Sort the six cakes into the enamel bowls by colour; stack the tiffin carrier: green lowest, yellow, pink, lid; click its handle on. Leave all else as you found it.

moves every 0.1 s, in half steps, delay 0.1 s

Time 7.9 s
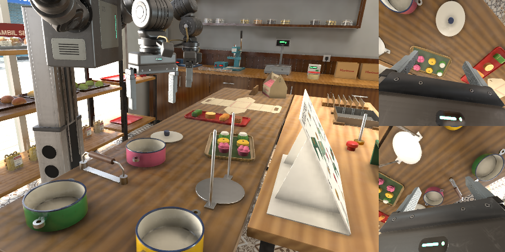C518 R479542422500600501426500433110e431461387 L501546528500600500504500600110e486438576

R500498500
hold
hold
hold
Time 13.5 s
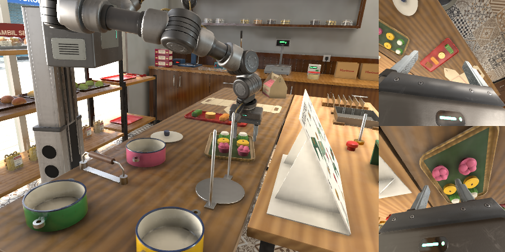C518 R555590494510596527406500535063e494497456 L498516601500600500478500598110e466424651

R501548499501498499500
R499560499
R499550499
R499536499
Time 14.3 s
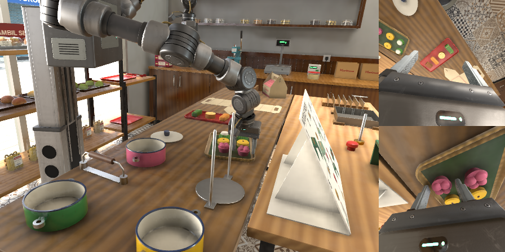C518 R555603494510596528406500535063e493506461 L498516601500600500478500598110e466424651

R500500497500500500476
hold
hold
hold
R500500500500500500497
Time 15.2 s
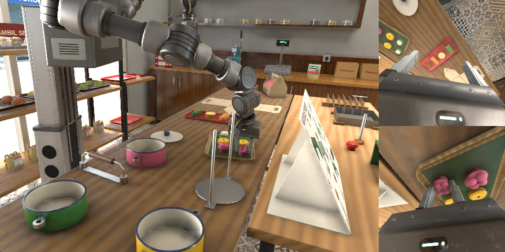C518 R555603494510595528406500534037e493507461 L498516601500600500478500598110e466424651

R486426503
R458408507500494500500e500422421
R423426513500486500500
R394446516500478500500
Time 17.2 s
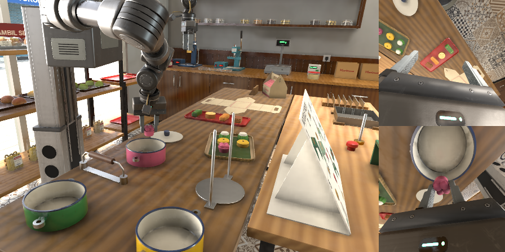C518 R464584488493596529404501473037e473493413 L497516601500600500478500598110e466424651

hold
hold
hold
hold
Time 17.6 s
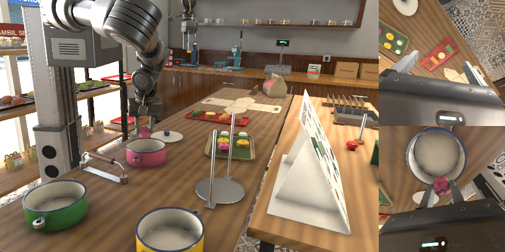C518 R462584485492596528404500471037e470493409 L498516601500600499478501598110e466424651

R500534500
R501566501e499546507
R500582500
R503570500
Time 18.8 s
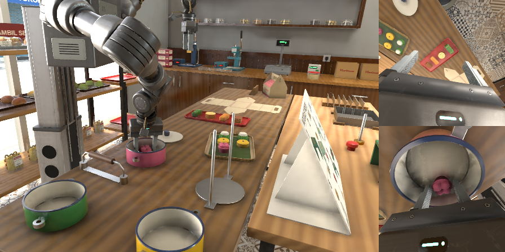C518 R462602485491596528404500471053e468506411 L498516601500600500478500598110e466424651

R503462500
R511426502500500500510
R543414510496500499500e533426514
R574428517491500497500e548428537
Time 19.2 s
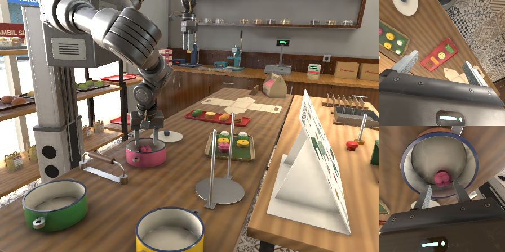C518 R463595485492596528404500471053e469501410 L498516601500600500478500598110e466424651

R603452522487502496500e557438556
R617474524487502496500e555456565
R620494524487502496500e554474575
R623502524487500496500e551480577
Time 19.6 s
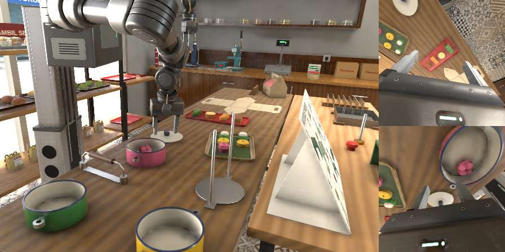C518 R484585489494598520404500472063e479490419 L498517601500600500478500598110e466424651

R621508523487500496500
R621510523487502496500
R620514524486502495500
R620516524486502495500
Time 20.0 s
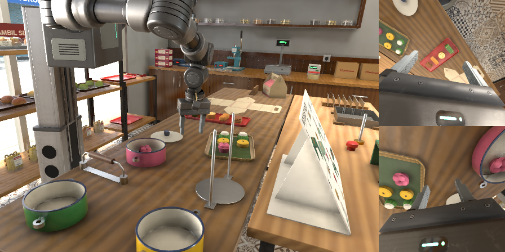C518 R507586494496599512404499472063e488487435 L498516601500600500478500598110e466424651

R615516523486502495500
R607516520488502495500
R593514518490500496500e520510596
R573512513491500495500e514506582
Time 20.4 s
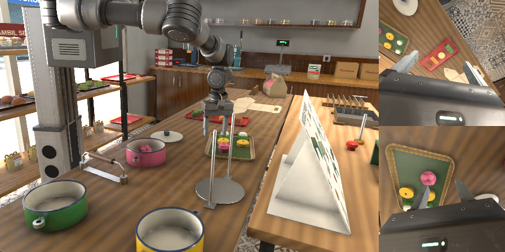C518 R529589498498600504404499473063e494489454 L498516601500600500478500598110e466424651

R544506508e506504549
R517504502497500497500
hold
hold
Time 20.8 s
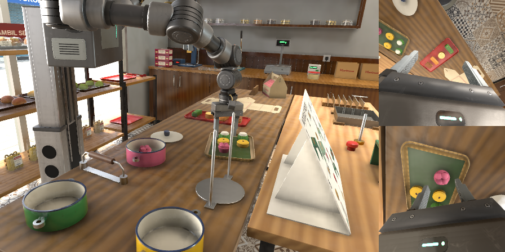C518 R537590500500600500404500473063e496490465 L498517601500600499478500598110e466424651

hold
hold
R500528500
R500554500
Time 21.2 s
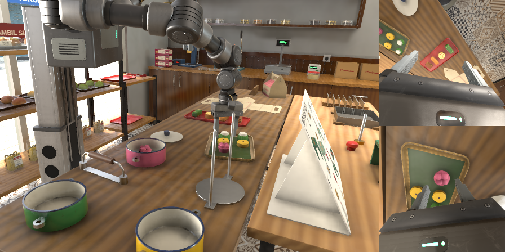C518 R537590500500600500404500473063e496490465 L498516601500600500478500598110e466424651

R499568499
R500556500
R500544500
R500528500
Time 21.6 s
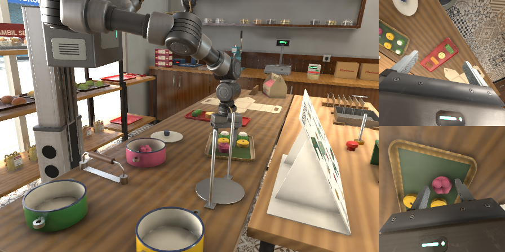C518 R537601500500600500404500473063e496498468 L498516601500600500478500598110e466424651

R500514500
R500504500
hold
R500500500500500500476
hold
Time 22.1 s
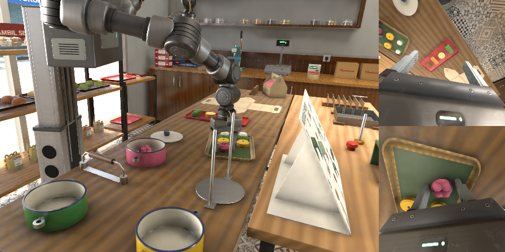C518 R537605500500600500404500473063e495501470 L498516601500600500478500598110e466424651

hold
hold
R499500499500500500497
hold
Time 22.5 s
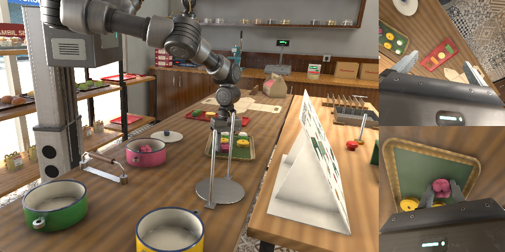C518 R537605500500600500404500473038e495501470 L498516601500600499478500598110e466424651

hold
hold
R496462499
R487426496
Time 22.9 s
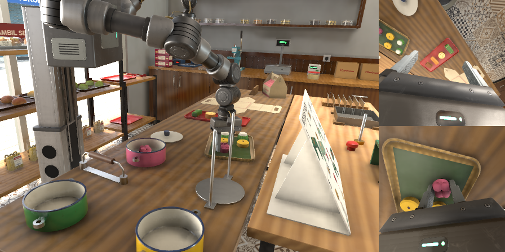C518 R537605500500600500404500473038e495501469 L498516601500600500478500598110e466424651

R463410484
R428424471e493434411
R404446459e484450400
R391466456501498501500e480464404
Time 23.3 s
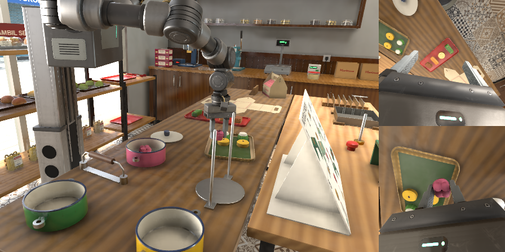C518 R528589496501600500404501473038e495490458 L498516601500600499478501598110e466424651

R384486454
R384494454
R384498454499498501500
R382498453
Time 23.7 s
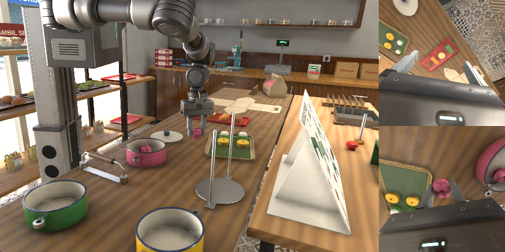C518 R506586487501600500404501472038e490485440 L498516601500600499478500598110e466424651

R384498454e471498440
R385500453
R388498456501498501500
R395500460
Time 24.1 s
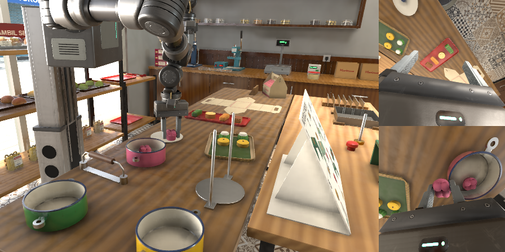C518 R484586478501600500404501471038e484485427 L498516601500600499478501598110e466424651

R411500466
R430500473499498501500
R458500483
hold
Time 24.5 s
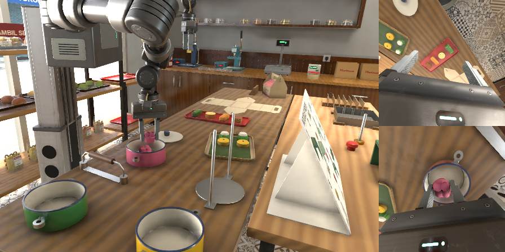C518 R467586472500600500405501470038e479488419 L497516601500600500478500598110e466424651

hold
hold
hold
R500534500e500524503
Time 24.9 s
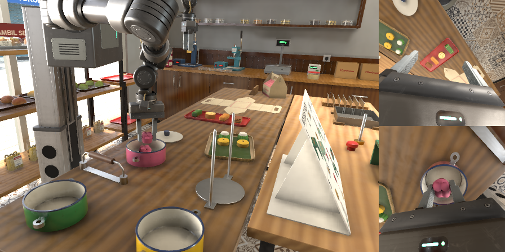C518 R466586472500600500405500470038e478489419 L498516601500600499478500598110e466424651

R500566500500498500500e497550503
R500582500
R501570499
R500554500
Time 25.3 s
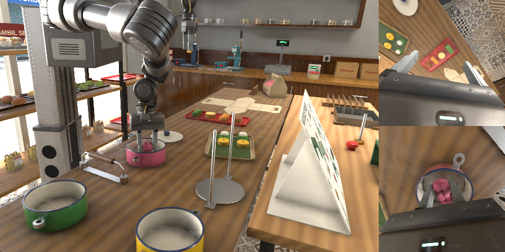C518 R467598472500600500405500469038e478496419 L498516601500600500478500598110e466424651

R499536499500500500514
R499516501
R500504500
hold
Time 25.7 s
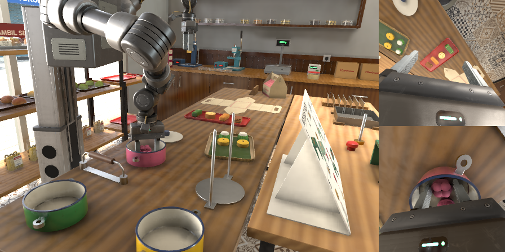C518 R466604472500600500405500469052e476503419 L498516601500600500478500598110e466424651

R500500500
hold
hold
R500466500
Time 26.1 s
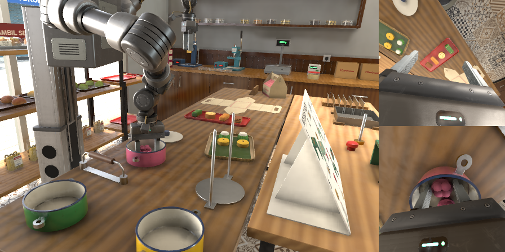C518 R467604472500600500405500469052e476503419 L498516601500600500478500598110e466424651

R501430501500500500511
R516404509
R529406522e526416522
R555424538e534424537
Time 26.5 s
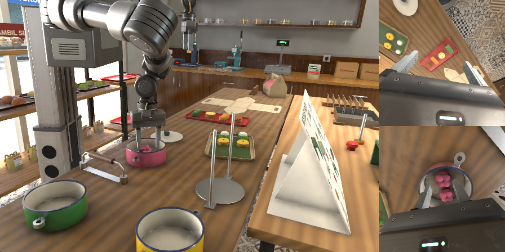C518 R468591473500600500405500469052e478495419 L498516601500600500478500598110e466424651

R577448550500502500500e536440550
R591474558
R597486563500502500500
R596498562500502500500
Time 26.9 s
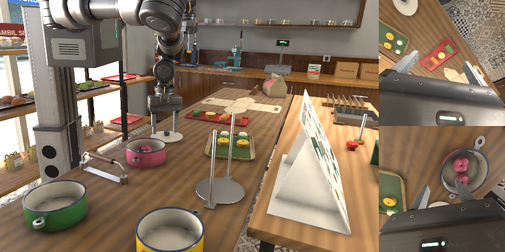C518 R483582482500600500405500470063e484483428 L498516601500600500478500598110e466424651

R597502563
R594508560
R597512563501502499500
R597516563e527508580
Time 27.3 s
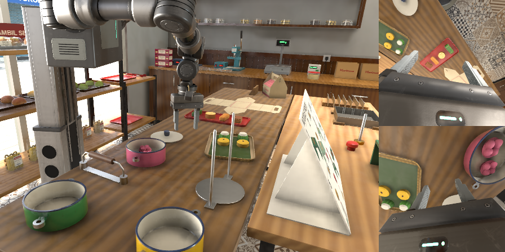C518 R502582494500600500404500471063e491483441 L498516601500600500478500598110e466424651

R596518562
R594520560499502499500
R591520561
R588522558
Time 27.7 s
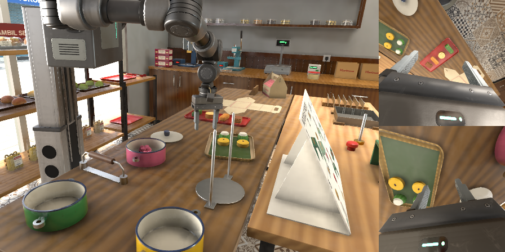C518 R520586507499600500404499472063e495485458 L498516601500600500478500598110e466424651

R584520554501502499500
R569520546
R555514535
R533510520
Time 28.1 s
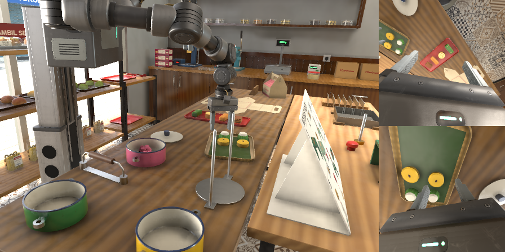C518 R536590517499600500404499473063e497491477 L498516601500600500478500598110e466424651

R516502507
hold
R499500499
hold
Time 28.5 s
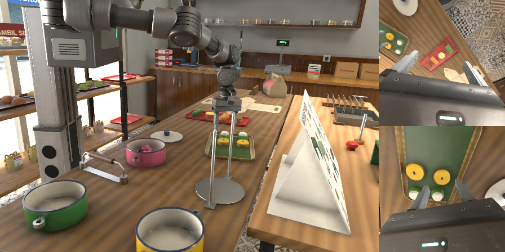C518 R539590519500600500404500473063e496493484 L498516601500600500478500598110e466424651

hold
R500528500
R500554500
R499566499
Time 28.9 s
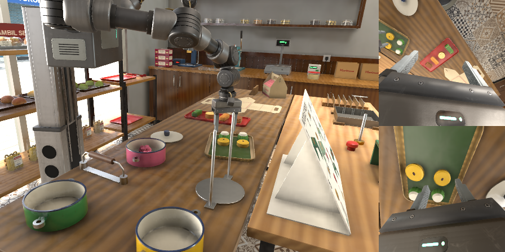C518 R539593519500600500404500473063e496494484 L498516601500600499478500598110e466424651

R501556499
R500542500
R499530501499500499500
hold
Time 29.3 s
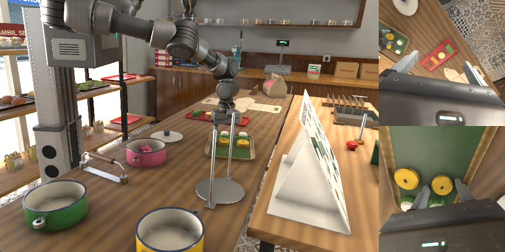C518 R539604519500600500404500473063e494503488 L498516601500600500478500598110e466424651

R500504500
hold
R501500499500500500477
hold
hold
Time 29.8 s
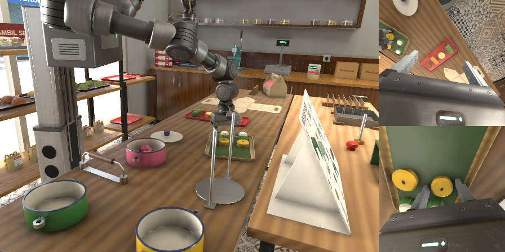C518 R539605519500600500404500473063e494504489 L498516601500600500478500598110e466424651

hold
R497500500500500500497
hold
R500500500
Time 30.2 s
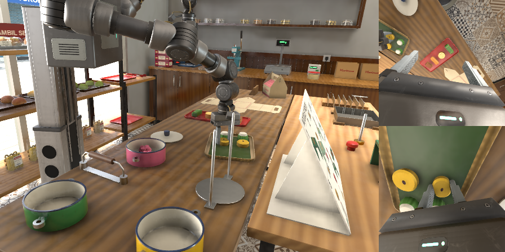C518 R539605519500600500404500473039e494504489 L498516601500600499478500598110e466424651

hold
hold
hold
R497462497
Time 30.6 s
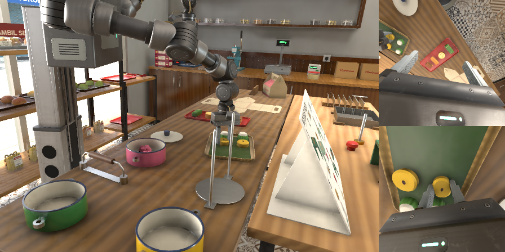C518 R539605519500600500404500473039e494504489 L498516601500600499478500598110e466424651

R493426490e517436453
R482404467501504499500e521410416
R463412443500506500500e512418393
R449428420501508501500
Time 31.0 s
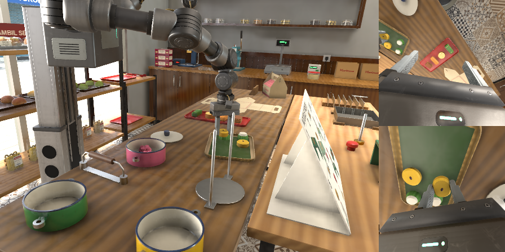C518 R536592515501600500403501475039e496494481 L498516601500600499478501598110e466424651

R442446407501508501500
R437460400501508501500
R436468399499508501500
R434472400499508501500
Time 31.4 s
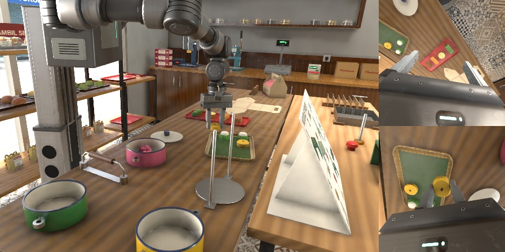C518 R525581497501600500402501480039e495484456 L498516601500600499478500598110e466424651

R433474399499508501500e459472391
R434472398501510501500e451468391
R434472398501510501500e444474396
R434472398500508503500
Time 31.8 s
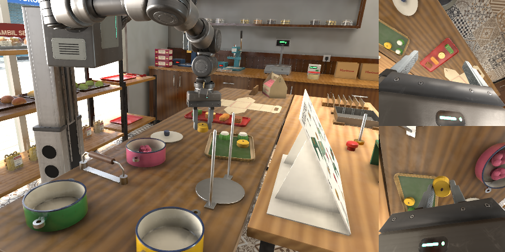C518 R512576478501600500401501486039e487479433 L498516601500600499478501598110e466424651

R434474398499508501500
R437474397500508500500
R440476397500508500500
R445476392499508501500e411484414
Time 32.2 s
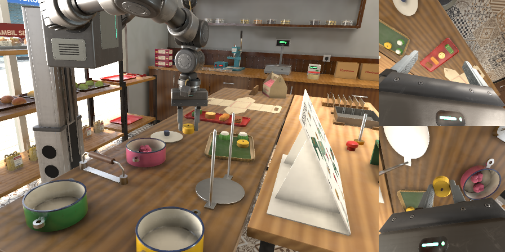C518 R500571458501600500400501491039e473475413 L498516601500600499478501598110e466424651

R454478388499510501500e408486423
R465484385499510501500e408494431
R475488383501508501500e410502441
R486490380500508500500
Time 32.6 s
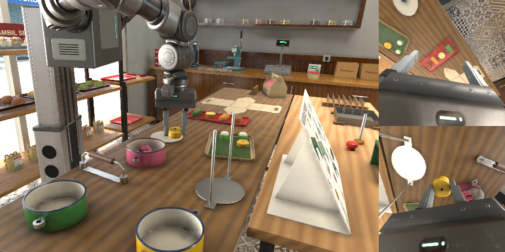C518 R492567436500600500400500497039e455473397 L497516601500600499478501598110e466424651

R494494377500508500500
R503498377499508501500
R509498379499508501500
R511500379497508500500
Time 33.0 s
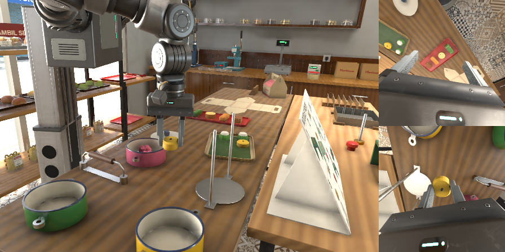C518 R491566412500600501400500502039e440475389 L497516601500600499478500598110e466424651

R513506378499510499500e478500491
R513518381499510499500
R512534388499508499500
R511558409497508500500
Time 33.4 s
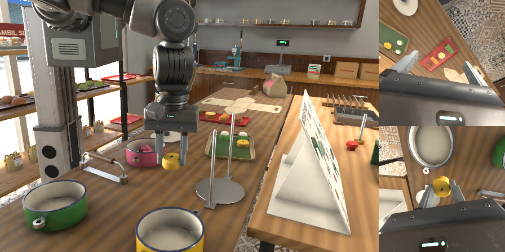C518 R493568388500600501400500509039e436476387 L497516601500600499478501598110e466424651

R509576429497508500500e529544510
R507580457
R505570480499504499500
R504542496
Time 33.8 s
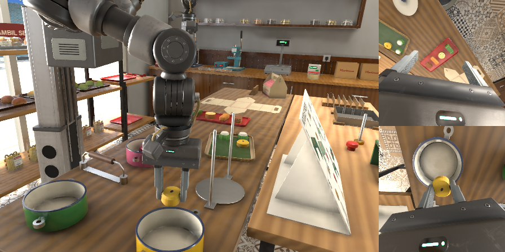C518 R494582376499600500401499513039e441483388 L498516601500600500478500598110e466424651

R500518500
hold
hold
hold
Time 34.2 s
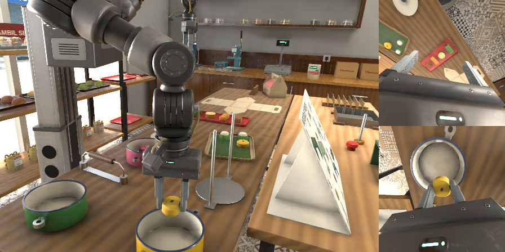C518 R494586375500600500401500514039e442486389 L498516601500600500478500598110e466424651

hold
R503534503
R506566503
R503582503
R503570500
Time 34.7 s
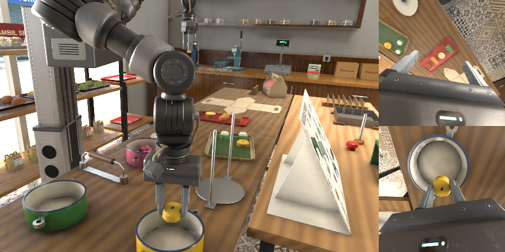C518 R495592376500600500401500514039e444489390 L497516601500600500478500598110e466424651

R500552500
R500534500500500500515
R497516500
hold
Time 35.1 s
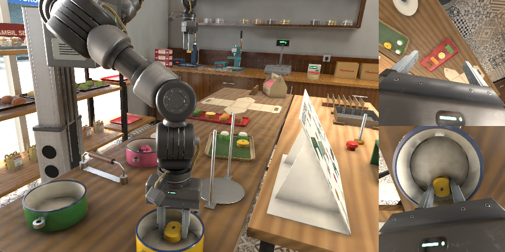C518 R495603376500600500401500514045e448496393 L498516601500600500478500598110e466424651

hold
hold
hold
R500462500
